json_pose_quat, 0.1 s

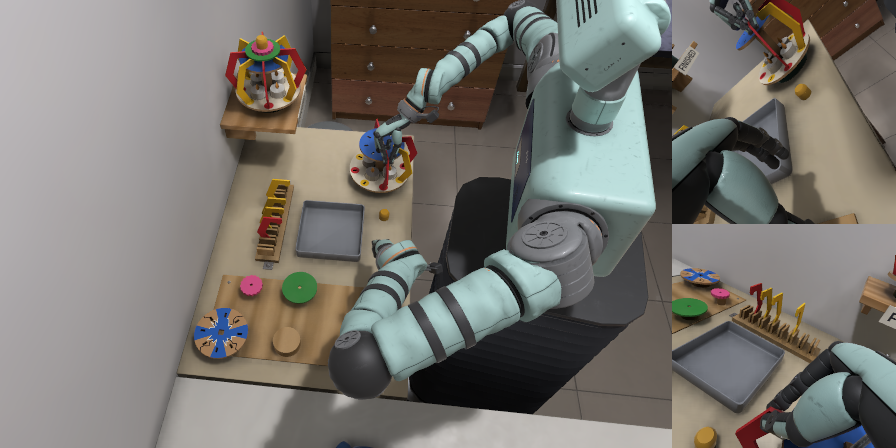R 345 -196 146, -13 45 -88, 97 24 -2, 0, tips 12 31 105, 14 43 105, 4 35 55. L 290 76 91, 0 0 -100, -50 87 0, 65, tips 13 0 105, 18 -78 106, 4 -78 105. Base. Camera 243 674 1082, 15 -56 -81, -97 -25 0
{"right": {"position": [0.345, -0.196, 0.146], "rotation": [0.197, -0.601, -0.762, -0.139], "gripper": 0.000, "thumb": [0.012, 0.031, 0.105], "index": [0.014, 0.043, 0.105], "middle": [0.004, 0.035, 0.055]}, "left": {"position": [0.290, 0.076, 0.091], "rotation": [0.001, 0.260, -0.966, 0.001], "gripper": 0.065, "thumb": [0.013, 0.000, 0.105], "index": [0.018, -0.078, 0.106], "middle": [0.004, -0.078, 0.105]}, "base": [0.000, 0.000, 0.000]}

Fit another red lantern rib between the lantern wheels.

{"right": {"position": [0.345, -0.197, 0.141], "thumb": [0.013, 0.038, 0.103], "index": [0.014, 0.041, 0.104], "middle": [0.004, 0.035, 0.056]}, "left": {"position": [0.290, 0.076, 0.090]}, "base": [0.000, 0.000, -0.001]}
